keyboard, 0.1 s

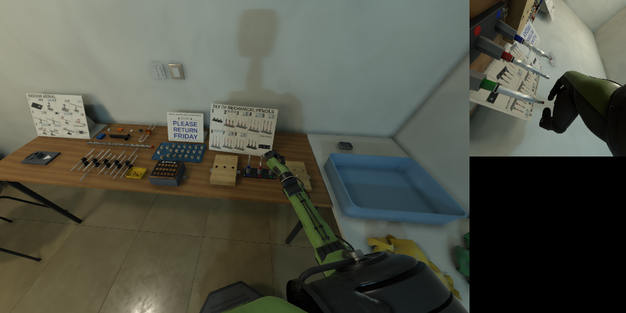R 213 563 584, 29 -7 96, -93 -28 26, 9, tips 17 30 106, 18 65 108, 6 43 74, -10 40 66. Base. Head -17 45. Camera 737, 0 71 70, 100 0 0

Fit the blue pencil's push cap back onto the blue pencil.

> d5 r3 s2 q1
